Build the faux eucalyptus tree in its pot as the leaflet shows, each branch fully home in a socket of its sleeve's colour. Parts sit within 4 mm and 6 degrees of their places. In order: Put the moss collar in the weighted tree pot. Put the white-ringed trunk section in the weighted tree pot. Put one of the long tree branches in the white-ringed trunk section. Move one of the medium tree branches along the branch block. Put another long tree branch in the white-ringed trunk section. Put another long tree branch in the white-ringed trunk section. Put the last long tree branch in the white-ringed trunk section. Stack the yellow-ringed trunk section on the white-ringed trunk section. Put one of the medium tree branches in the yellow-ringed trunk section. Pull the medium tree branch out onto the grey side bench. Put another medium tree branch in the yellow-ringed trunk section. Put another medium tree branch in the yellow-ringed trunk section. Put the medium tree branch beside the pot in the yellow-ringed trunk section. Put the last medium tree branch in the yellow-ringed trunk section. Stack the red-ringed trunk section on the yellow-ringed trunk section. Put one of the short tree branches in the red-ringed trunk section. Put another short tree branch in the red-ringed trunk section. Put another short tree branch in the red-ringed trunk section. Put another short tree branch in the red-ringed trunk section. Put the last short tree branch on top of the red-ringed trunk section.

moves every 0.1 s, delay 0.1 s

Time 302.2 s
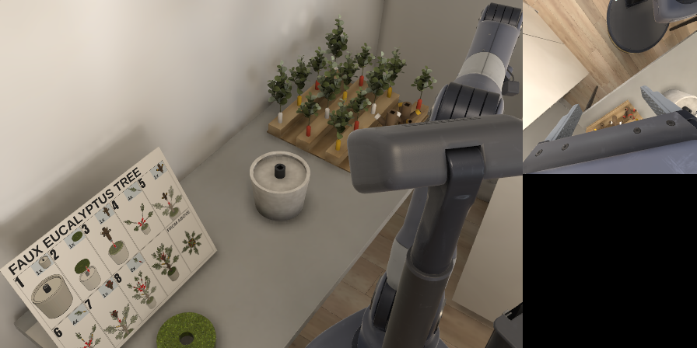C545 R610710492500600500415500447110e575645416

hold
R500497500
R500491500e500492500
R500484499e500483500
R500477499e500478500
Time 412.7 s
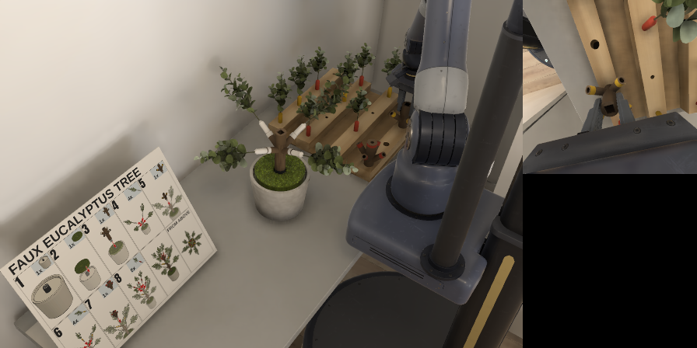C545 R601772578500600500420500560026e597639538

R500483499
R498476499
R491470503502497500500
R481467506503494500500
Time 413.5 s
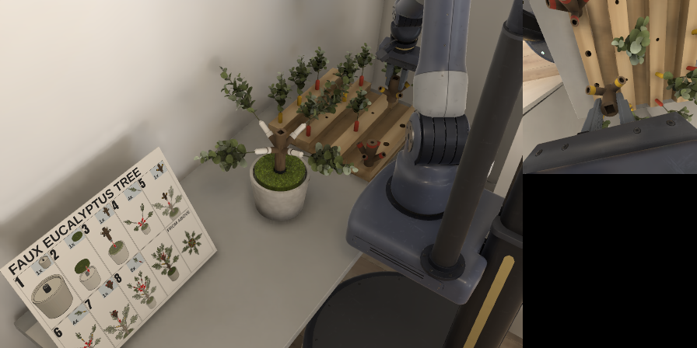C545 R588750581500600507413497548026e589628521

R450457496506485501500
R451457492506486502500
R452457487506485502500
R453460483506485502500
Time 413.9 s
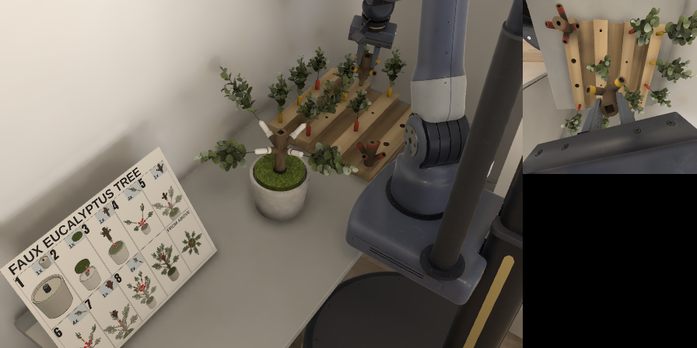C545 R566731580497599517404492528026e584621505

R453463477504484502500
R454468472503484502500
R455474468501483501500
R456479463500483500500
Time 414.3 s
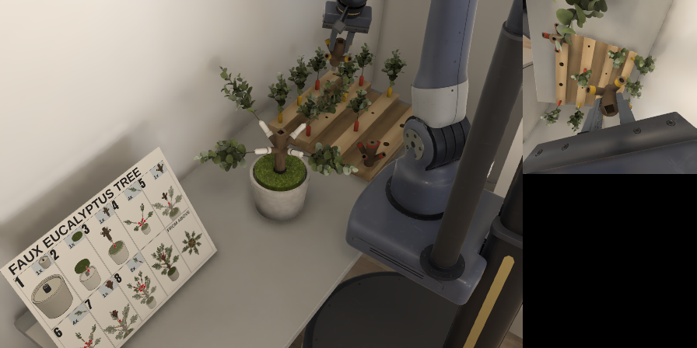C545 R543713569490597522401489501026e585618489

R458485459498482499500
R460490454497481498500
R464496450495481497500
R466500446494480495500
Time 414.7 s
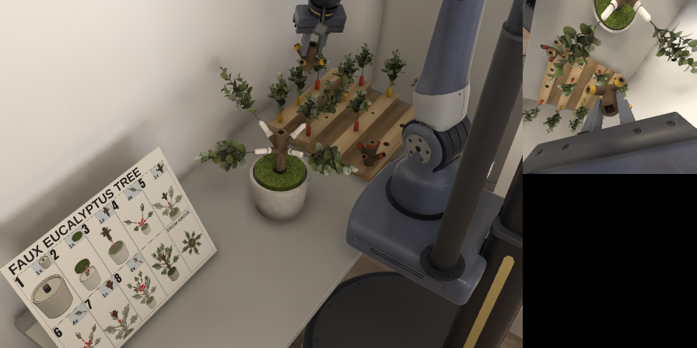C545 R527708553487598518403491478026e586617484

R470503444494480494500
R474504444494480493500
R480504447494481493500
R486504453495483494500
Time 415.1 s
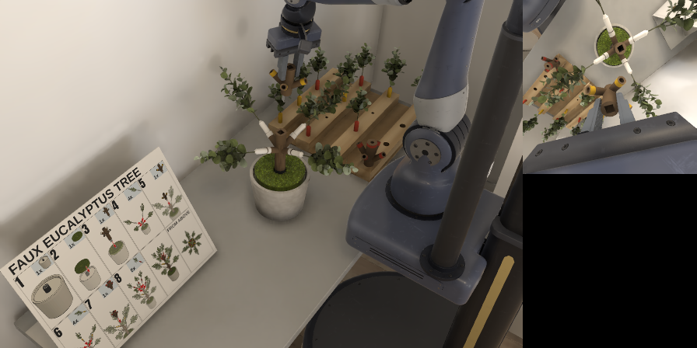C545 R513709526494600506415497448026e583617483

R492503465497488495500
R496502477498492496500
R499502488498496498500
R500501495499498499500
